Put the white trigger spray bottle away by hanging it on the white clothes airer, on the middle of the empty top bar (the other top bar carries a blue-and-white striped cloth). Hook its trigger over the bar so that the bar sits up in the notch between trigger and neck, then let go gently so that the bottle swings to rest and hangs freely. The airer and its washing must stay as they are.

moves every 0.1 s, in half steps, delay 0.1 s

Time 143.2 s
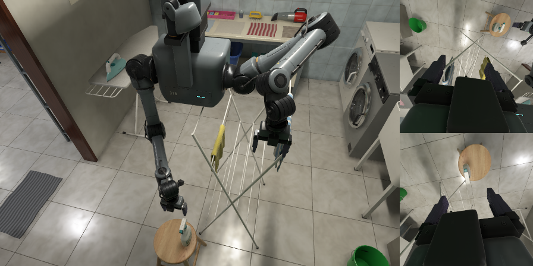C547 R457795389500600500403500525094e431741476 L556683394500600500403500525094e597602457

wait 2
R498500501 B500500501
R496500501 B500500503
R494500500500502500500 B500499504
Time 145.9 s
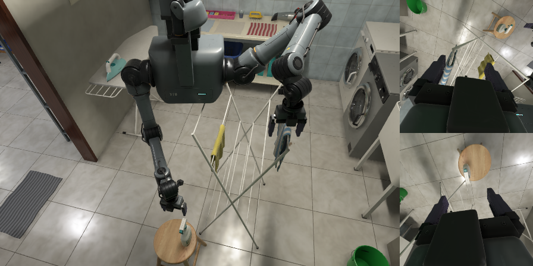C547 R456795390500600500403500525094e425744474 L575683419500600500400500500094e599602490

R468500504500510500500 B498497523
R468500508500510500500 B498496524
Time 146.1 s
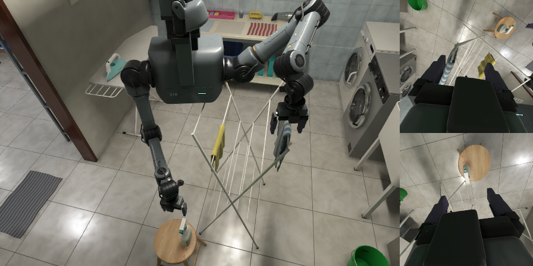C547 R456795389500600500403500525094e425745474 L577683421500600500400500497094e599602495

R468500505500510500500 B499496524
R468500505500510500500 B499497524
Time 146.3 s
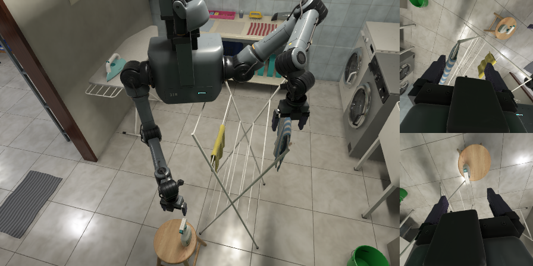C547 R456795390500600500403500525094e424745474 L580683426500600500400500493094e599602500

R468500504500510500500 B498497524
R468502508500508500500 B498496525
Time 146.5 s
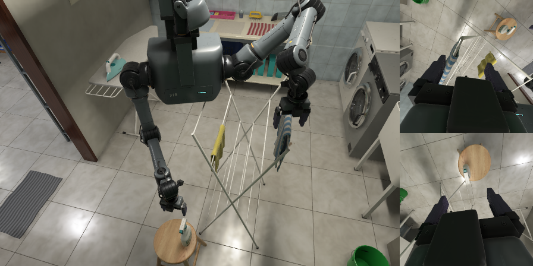C547 R456795389500600500403500526094e423746474 L582683429500600500401500490094e598602504

R466500505500510500500 B499496525
R466500504500510500500 B499496525
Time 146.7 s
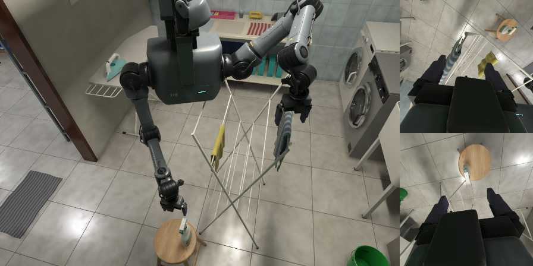C547 R456795390500600500403500525094e422746474 L584683435500600500401500485094e597602509

R470500504500510500500 B498497525
R467500507500510500500 B498497524
